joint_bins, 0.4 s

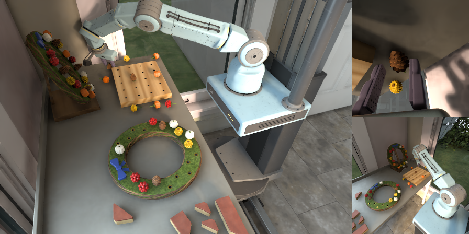R joints 19 68 -31 59 -4 71 72, 594 -399 33, -18 -20 -96, 74 -68 0, 37. Torso joints 511. Base. Camera 644 758 724, -25 -68 -69, -94 34 0

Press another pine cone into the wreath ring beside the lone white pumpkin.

129 130 129 131 131 121 129 130 128 128 128 128
